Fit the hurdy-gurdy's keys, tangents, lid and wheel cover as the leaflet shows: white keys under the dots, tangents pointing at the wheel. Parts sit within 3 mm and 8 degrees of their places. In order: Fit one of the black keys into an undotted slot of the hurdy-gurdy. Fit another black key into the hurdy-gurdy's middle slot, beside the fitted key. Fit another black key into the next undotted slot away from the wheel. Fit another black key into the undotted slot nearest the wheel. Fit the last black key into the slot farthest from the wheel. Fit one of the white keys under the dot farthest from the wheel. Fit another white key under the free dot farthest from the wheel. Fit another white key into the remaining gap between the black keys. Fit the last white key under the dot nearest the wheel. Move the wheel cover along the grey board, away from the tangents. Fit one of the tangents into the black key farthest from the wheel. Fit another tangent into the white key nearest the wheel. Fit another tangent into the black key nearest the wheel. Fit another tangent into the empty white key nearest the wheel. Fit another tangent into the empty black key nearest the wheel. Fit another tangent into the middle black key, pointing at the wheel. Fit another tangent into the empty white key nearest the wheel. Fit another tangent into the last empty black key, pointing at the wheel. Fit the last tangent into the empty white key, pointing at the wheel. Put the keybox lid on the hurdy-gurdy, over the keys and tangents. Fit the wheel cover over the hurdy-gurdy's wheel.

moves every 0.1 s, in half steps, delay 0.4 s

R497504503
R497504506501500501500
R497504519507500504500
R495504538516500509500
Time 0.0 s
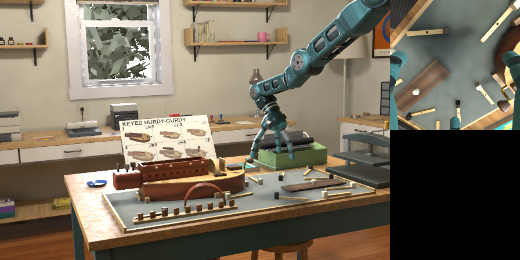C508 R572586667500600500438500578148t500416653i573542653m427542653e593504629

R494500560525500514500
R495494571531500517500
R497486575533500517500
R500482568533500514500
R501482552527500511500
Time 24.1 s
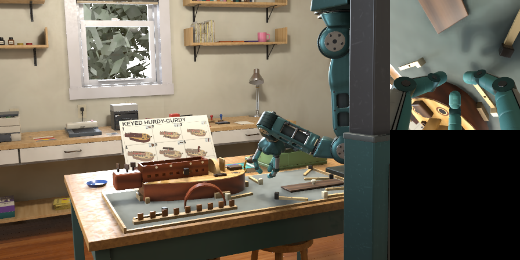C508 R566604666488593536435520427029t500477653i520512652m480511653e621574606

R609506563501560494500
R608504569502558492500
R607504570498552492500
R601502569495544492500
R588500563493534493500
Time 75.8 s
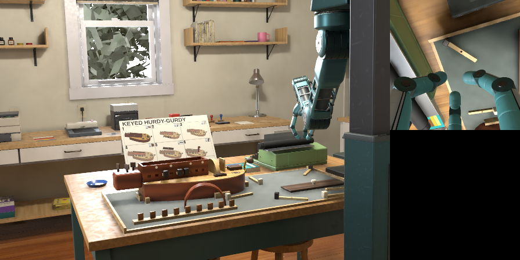C508 R620585746499600500456499410029t500477653i520511652m480511652e614554664

R499578494
R497562493
R500540493
hold
hold
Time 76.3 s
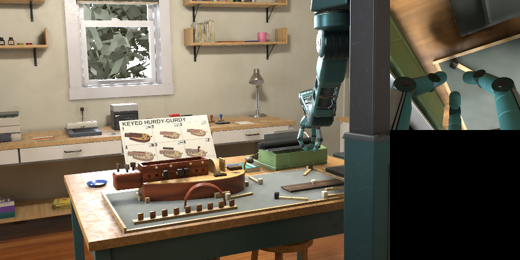C508 R628601751500600499454499411029t500477653i520511652m480511652e618551667

R500498496
hold
hold
hold
R500498496
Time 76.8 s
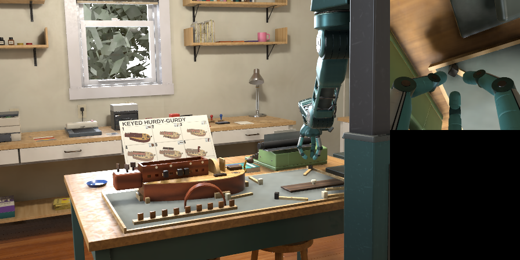C508 R627608751500600500454500411029t500477653i520511652m480511652e618553665

hold
R499498497
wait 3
R501516491
R501534491502500501500
R500542493
R501536494
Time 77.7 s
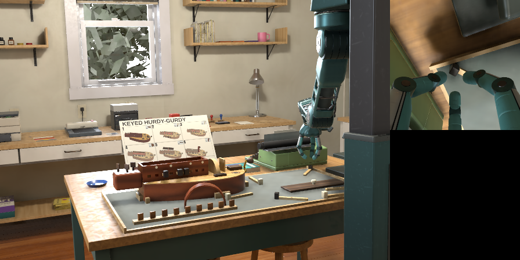C508 R627608751500600500454500411029t500477653i520511652m480511652e617552666

R501526494
R501518494
hold
hold
hold
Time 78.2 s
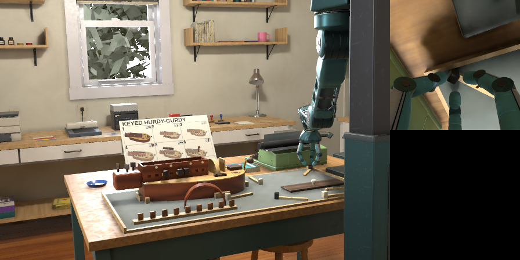C508 R627615751500600500454500411029t500477653i520511652m480511652e617553665

Rt500503500i498499500m502499500
Rt500505500i496498500m504498500
Rt500505500i496498500
Rt500504500i496498500m504498500
Rt500506498i492496497m507496497
Rt500512494i485492492m514492492
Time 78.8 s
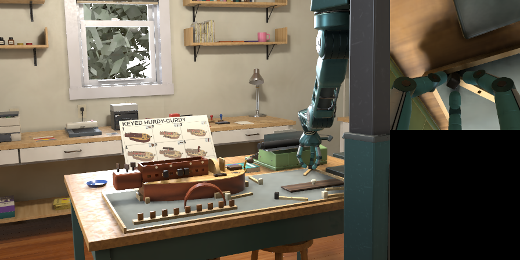C508 R627619751500600500454500411028t500478653i519511652m481511652e617553665

Rt500513493i484491490m516491491
Rt500510495i487492492m513493493
Rt500509496i488493493m512493494
hold
Ri487493493m513493493
